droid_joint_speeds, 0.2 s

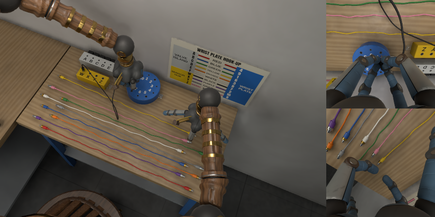R joints 46 54 -81 86 55 -94 25, 724 -248 94, 0 4 -100, 98 19 0, 22, tips 0 -21 163, 146 0 158, 0 20 163, -144 0 159. L joints 26 92 -122 89 89 -56 31, 724 116 117, 6 0 -100, -85 53 -5, 8, tips 0 15 178, 13 0 180, 0 -12 179, -13 0 179. Torso joints 510. Base. Camera 214 -379 1243, 39 23 -89, 59 -81 5

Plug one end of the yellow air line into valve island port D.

[-0.10, -0.06, -0.13, -0.25, -0.17, 0.18, -0.08, 0.89, 0.000, 0.000, 0.000, 0.000, 0.000, 0.000, 0.000, 0.000, 0.000, 0.000, 0.000, 0.000, -0.03, -0.04, -0.04, -0.07, -0.01, 0.04, -0.02, 1.00, 0.000, 0.000, 0.000, 0.000, 0.000, 0.000, 0.000, 0.000, 0.000, 0.000, 0.000, 0.000, -0.011, 0.000, 0.000, 0.00]
